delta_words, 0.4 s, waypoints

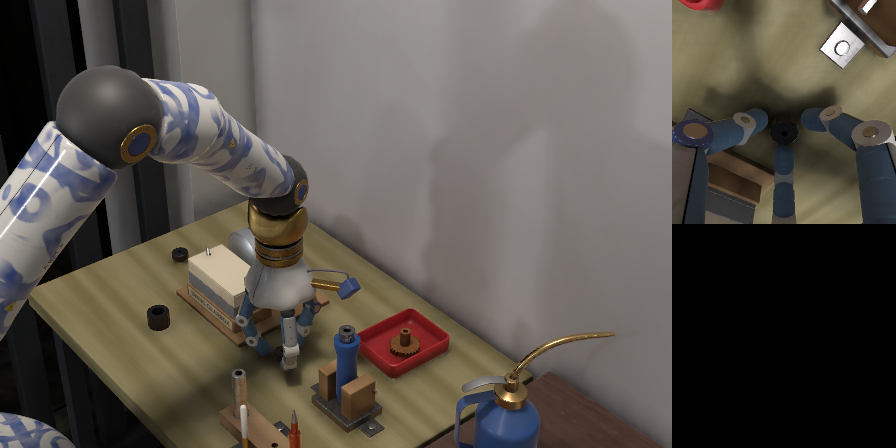R -73 931 1128, 0 100 0, -71 0 -71, 33, tips 0 -24 147, 22 13 146, -21 12 147. Base. Camera 950, 0 55 84, 100 0 0

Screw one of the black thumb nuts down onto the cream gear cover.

R down 2 cw 1 close 26t500508500i493496500m508495500 B500500500
